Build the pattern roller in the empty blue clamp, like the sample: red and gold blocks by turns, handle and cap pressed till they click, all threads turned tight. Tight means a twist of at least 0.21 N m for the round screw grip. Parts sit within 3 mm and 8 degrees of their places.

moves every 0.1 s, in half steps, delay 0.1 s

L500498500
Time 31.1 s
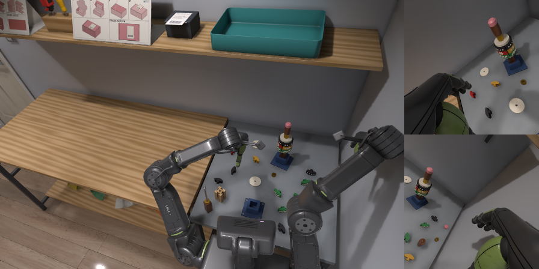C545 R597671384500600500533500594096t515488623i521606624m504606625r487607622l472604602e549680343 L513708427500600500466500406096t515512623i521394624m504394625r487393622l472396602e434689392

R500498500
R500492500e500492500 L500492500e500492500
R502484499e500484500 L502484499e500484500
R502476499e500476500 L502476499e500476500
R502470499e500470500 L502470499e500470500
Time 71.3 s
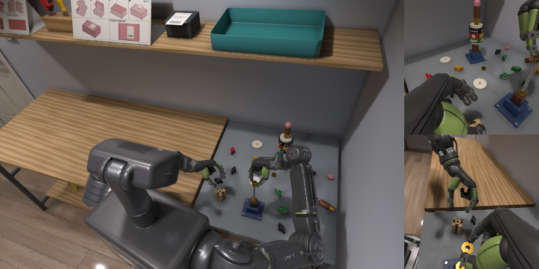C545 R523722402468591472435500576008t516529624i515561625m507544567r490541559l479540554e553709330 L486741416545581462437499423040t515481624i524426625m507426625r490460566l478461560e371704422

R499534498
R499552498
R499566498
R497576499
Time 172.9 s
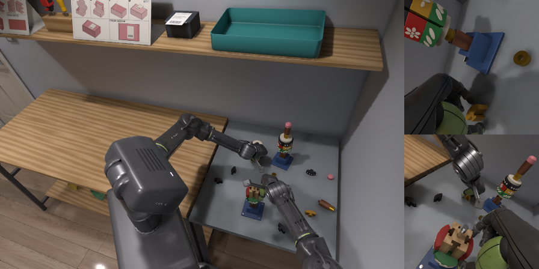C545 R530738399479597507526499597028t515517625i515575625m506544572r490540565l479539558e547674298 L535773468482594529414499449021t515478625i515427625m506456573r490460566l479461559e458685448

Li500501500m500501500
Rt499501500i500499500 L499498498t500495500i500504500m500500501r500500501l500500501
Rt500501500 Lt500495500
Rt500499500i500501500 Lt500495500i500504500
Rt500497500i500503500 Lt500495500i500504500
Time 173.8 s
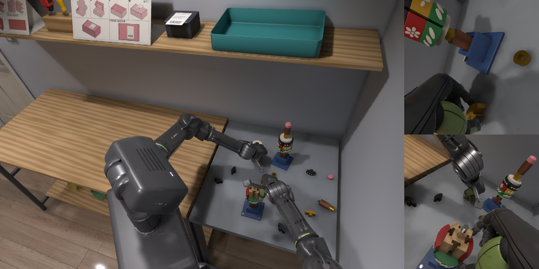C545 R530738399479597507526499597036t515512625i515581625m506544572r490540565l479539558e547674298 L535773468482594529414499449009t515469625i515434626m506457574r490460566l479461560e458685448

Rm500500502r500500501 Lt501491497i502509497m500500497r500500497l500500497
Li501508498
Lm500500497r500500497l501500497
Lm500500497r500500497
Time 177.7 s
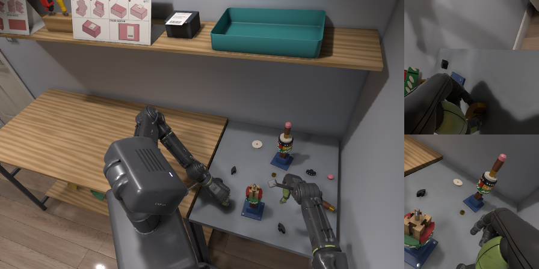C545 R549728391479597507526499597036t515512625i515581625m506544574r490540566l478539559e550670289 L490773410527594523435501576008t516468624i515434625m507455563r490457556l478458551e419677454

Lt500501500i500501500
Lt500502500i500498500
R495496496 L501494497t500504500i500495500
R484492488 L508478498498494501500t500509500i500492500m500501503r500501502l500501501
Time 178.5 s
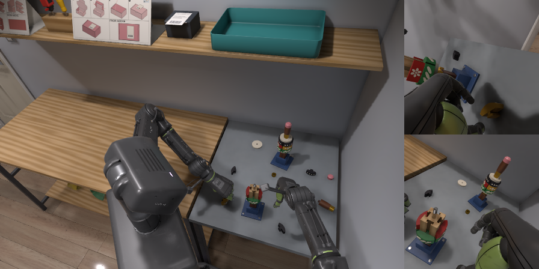C545 R538727384479598507526499597039t514510625i515584625m506544574r490540566l478539559e551667282 L496765415517596522416503554021t515478624i515428625m507456569r490460561l478461555e419673455

R404532444 L551470554476416502500m500501505r500500502l500500502e516506500
R402544450 L550480559477416497500
R403554459499502503500 L551484565480418493500r500500502l501500502
R405562471502518512500 L549490566481418490500r500500502l501500502
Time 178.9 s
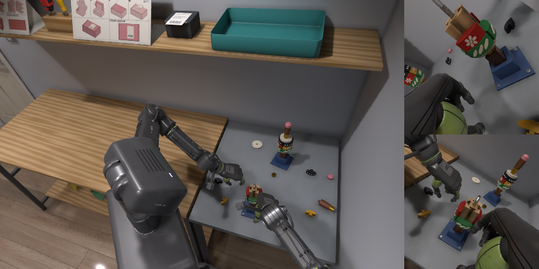C545 R517737374478597507527499596039t514510625i515584625m506544574r490540566l478539559e550674277 L507760428507599512401508493021t515479624i515428625m507457574r490460563l478461557e423675455

R409568483507536521500 L550494568481416488500r500500502
R417570499514552529500 L549498569482416485500r500500502l500500502
R426570519521560532500 L550498571485418481500l500500501e550524495
R440566548520556528500 L551502572491420480500
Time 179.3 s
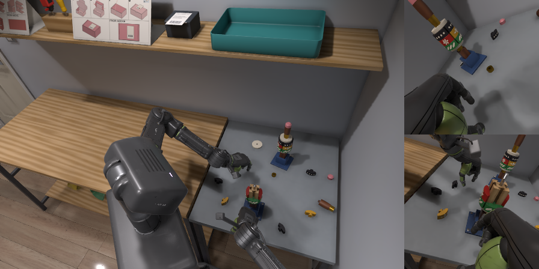C545 R499752374465590525558500582039t514510625i515584625m506544574r490540566l478539559e539704274 L518760443513599504425512435021t515479624i515428625m507457574r490460566l479461560e431681454

R452562573518544520500 L551502570494424481500
R469550594510526510500e433566573 L541502555496444484500
R486538605e459524593 L529500539499466489500
R501526606e474502596 L515498519501484495500
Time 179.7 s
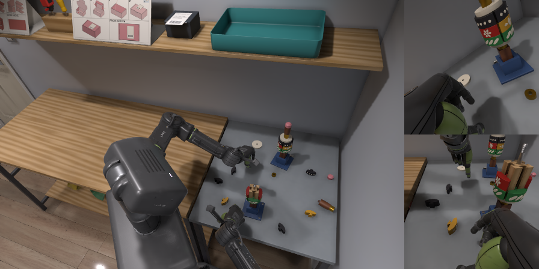C545 R492763394463584540574500567039t514510625i515584625m506544574r490540566l478539559e525720288 L528761456521597508460516410021t515479624i515428625m507457574r490460566l479461560e441686452

R505520594502500499500e477496585
R507516565
R506512535
R505508513
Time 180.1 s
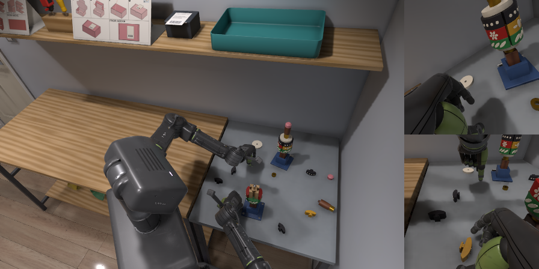C545 R492767409463584540574500567039t514510625i515584625m506544574r490540566l478539559e520720301 L528761456522597509462517409021t515479624i515428625m507457574r490460566l479461560e442686452

R501502502 L501496497
R499498498
hold
hold
Re521474516
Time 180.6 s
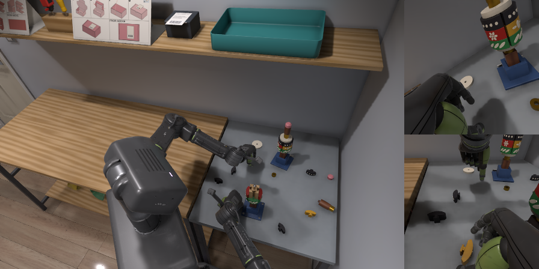C545 R493768410463584541574500567039t514510625i515584625m506544574r490540566l478539559e520720302 L529761456522597509462517409021t515479624i515428625m507457574r490460566l479461560e442686452

Re539450528
Re540440534
Re534438536
Re529436539
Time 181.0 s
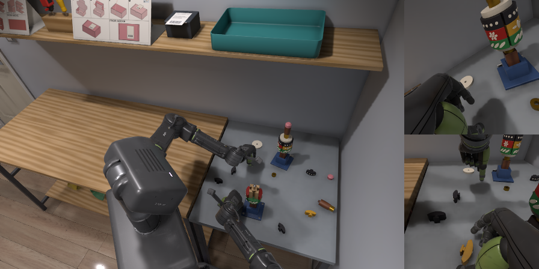C545 R493768410463584541574499567039t514510625i515584625m506544574r490540566l478539559e528709308 L529761456522597509462517409021t515479624i515428625m507457574r490460566l479461560e442686452

Re522436543
Re516434544
Re509446536
R501498497
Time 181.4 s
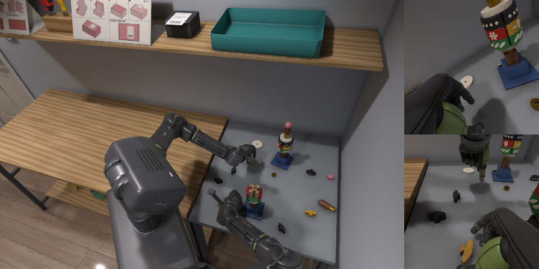C545 R493768410463584541574499567039t514510625i515584625m506544574r490540566l478539559e531696316 L529761456522597509462517409021t515479624i515428625m507457574r490460566l479461560e442686452

hold
hold
hold
R496506498
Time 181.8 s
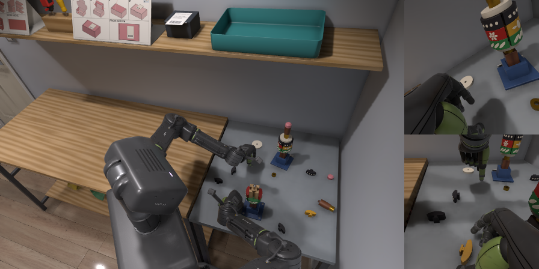C545 R493768410463584541574500567039t514510625i515584625m506544574r490540566l478539559e531695317 L529761456522597509462517409021t515479624i515428625m507457574r490460566l479461560e442687452

R496516498500502500500i500499500m500500499
R496516498t500503500i500497500m499500500e489526493
R499510498t500501500i500499500m500500499e491524492
R499504498i500499500r500500499l501500499e494514494
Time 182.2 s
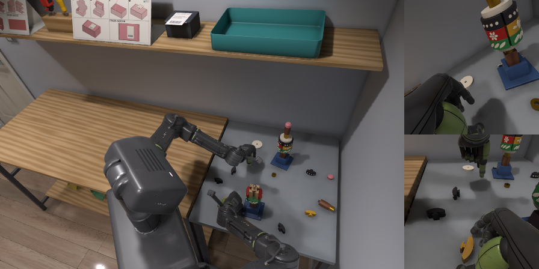C545 R492771410464584541575500567037t514511625i515582625m506544574r490540566l478539559e530700315 L529761456522597509462517409021t515479624i515428625m507457574r490460566l479461560e442686452

Ri500499500m501500500r499500500l501500500
Rr500500499
Ri500499500m500500501r500500501
Rt500503500i500495500l500500501
Rt500504500
Ri500495500
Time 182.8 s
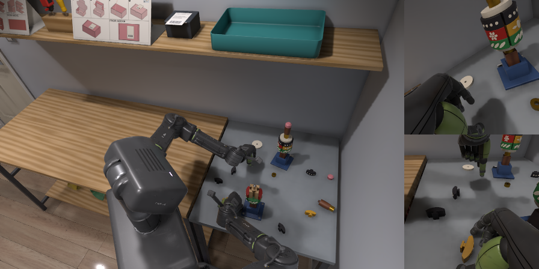C545 R492771410464584541574500567034t515512625i515579626m507544574r490540566l479539560e529700315 L529761456522597509462517409021t515479624i515428625m507457574r490460566l479461560e442686452

Rt500504500i500495500
Rt500504500i500495500
Rt500504500i500494500
Rt500501500i500498500
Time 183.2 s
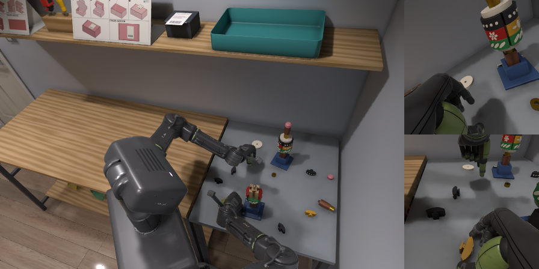C545 R492771410464584541574500567028t515516625i515574626m506544574r490540566l479539560e529700315 L529761456522597509462517409021t515479624i515428625m507457574r490460566l479461560e442686452

Rm500500499r500500499l500500499
hold
Rm500500498r500500498
Rl500500499
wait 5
Rt500501499
hold
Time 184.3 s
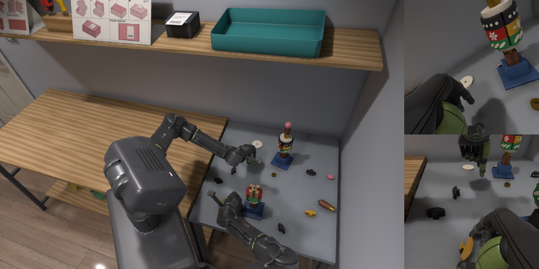C545 R492771410464584541574500567028t515515625i515574626m507544572r490540564l478539558e529700315 L529761456522597509462517409021t515479624i515428625m507457574r490460566l479461560e442686452

R498496497
R495482491e504502491
R491464484e509506479
R489438472e518506467
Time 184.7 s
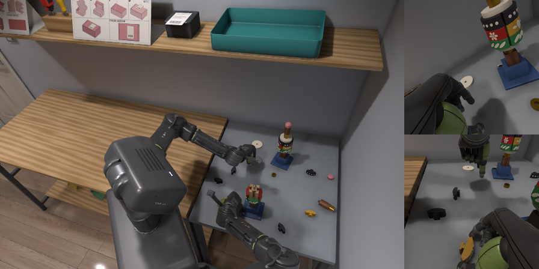C545 R491766408464584541575500567029t515515624i515574626m507544572r490540564l478539558e531701313 L529761456522597509462517409021t515479624i515428625m507457574r490460566l479461560e442686452

R490416462e529488465
R498402453500502500500e538464469
R508396449500508500500e540450473
R521396449500520500500e534450476
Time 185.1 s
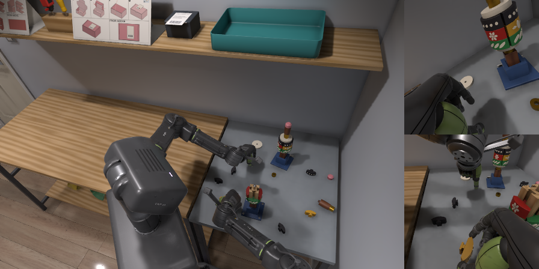C545 R491748399465584542576500565029t515515624i515574626m507544572r490540564l478539558e538695305 L529761456522597509462517409021t515479624i515428625m507457574r490460566l479461560e442687452

R532398452500532500500e524460482
R544402456500544500500e516468491
R555408464500554500500e509472504
R567420476500564500500e500478521
